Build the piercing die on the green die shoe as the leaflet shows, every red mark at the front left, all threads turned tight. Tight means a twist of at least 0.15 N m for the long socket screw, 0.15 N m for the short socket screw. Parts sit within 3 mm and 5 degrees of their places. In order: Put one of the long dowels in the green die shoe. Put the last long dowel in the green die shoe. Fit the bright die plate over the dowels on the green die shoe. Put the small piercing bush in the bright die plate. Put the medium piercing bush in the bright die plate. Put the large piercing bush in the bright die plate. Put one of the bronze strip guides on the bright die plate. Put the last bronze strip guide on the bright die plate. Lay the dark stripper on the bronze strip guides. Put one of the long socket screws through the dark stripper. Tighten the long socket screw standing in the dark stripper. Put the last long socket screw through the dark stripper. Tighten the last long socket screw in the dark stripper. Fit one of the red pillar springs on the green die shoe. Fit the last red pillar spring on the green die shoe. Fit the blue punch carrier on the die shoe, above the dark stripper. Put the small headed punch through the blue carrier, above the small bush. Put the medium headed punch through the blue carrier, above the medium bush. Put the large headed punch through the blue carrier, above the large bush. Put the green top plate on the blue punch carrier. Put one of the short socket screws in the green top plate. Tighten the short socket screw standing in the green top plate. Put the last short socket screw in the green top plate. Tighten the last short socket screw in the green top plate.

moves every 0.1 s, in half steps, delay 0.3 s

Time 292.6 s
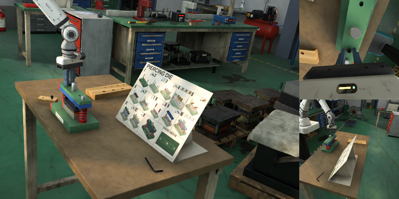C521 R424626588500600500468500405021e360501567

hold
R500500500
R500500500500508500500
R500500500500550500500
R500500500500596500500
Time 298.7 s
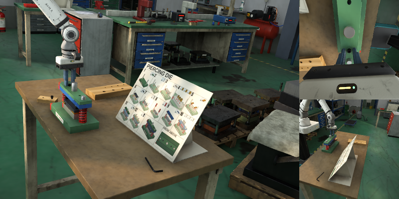C521 R423626588500600500438500421021e360501567

R500500500500430500500
R500500500500474500500
hold
R500500500500510500500
R500500500500552500500
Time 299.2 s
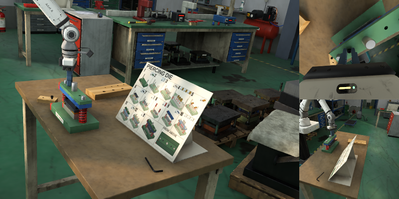C521 R423626588500600500510500401011e360502567

R500500500500596500500
R500500500502616500500
R500500500502618500500
R500498500500620500500
R500498502500620500500
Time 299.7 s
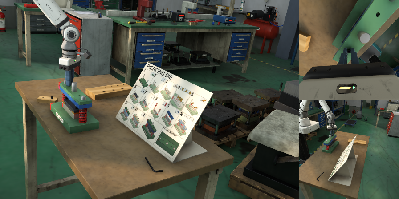C521 R423626588500600500453500412010e360502567

R500498502500620500500
R500498502502620500500
R500498502502620500500
R500498502502620500500
R500498502500620500500
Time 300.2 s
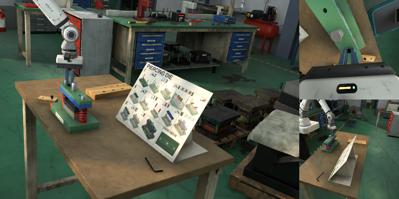C521 R423626588500600500401500515010e360502567

R502498502500620500500
R502498502502620500500
R502498502502620498500
R502498500502620498500
R502498500502620500500
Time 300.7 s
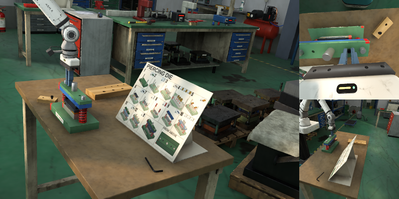C521 R423626588500600500471500596010e360502567

R502498500502620500500
R502498500500620500500
R502498500500620500500
R502498500500620498500
R502498500500620498500
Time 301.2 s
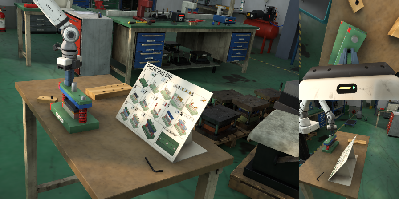C521 R423626588500600500565500576010e360502567

R502498498500620500500
R500498498502620500500
R500498498502620498500
R500498498500620500500
R500498500500612500500
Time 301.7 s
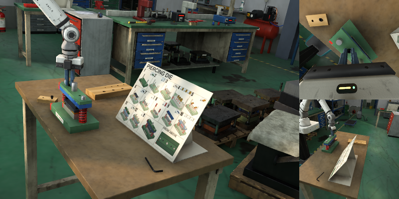C521 R423626588500600500597500474010e360502567

R500498500500570500500
hold
R500496500500504500500
hold
hold
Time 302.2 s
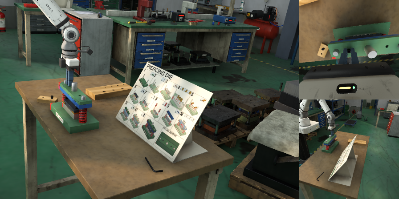C521 R423626588500600500552500415010e360502567

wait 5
R500494500500500500511
R500494500500492500500
R500494500500450500500
R498498498500406500500
R498502500498386500500
R498502500498382500500
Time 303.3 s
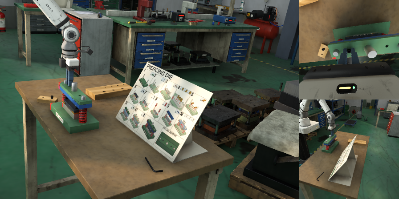C521 R424625588500600500564500424021e360501567

R498500500500380500500
R500500498500380500500
R500500498500382500500
R500500500500382500500
R500500500500382500500
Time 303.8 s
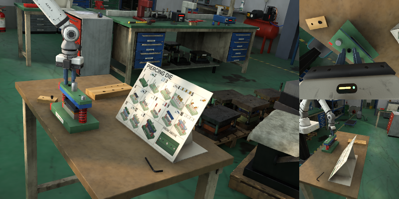C521 R423625588500600500599500511021e360501567

R500498500498382500500
R500498500498382500500
R500500502500380500500
R500500500500380500500
R500500498498382500500
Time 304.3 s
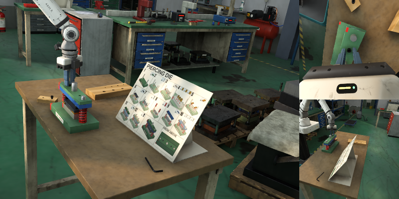C521 R423625588500600500535500594021e360501567

R498500500498382500500
R498500500500382500500
R500500500500382500500
R500498500500382500500
R500498500500380500500
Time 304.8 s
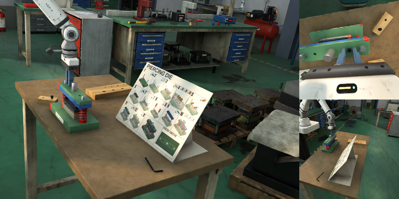C521 R423625588500600500424500565021e360501567

R500500500498380500500
R500500500498382498500
R500500500500382500500
R500498500500382500500
R500500500500390500479
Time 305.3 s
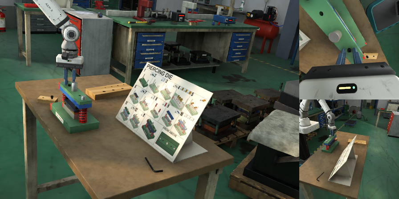C521 R423625588500600500404500471021e360501567

R498500500500430500500
R498500500500474500500
hold
R500500500500508500500
R500500500500548500500
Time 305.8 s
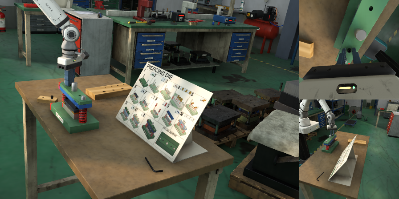C521 R423625588500600500460500408011e360501567

R500500500500588500500
R500500500500606500500
R500500500500610500500
R500498500500610500500
R500498500502610500500
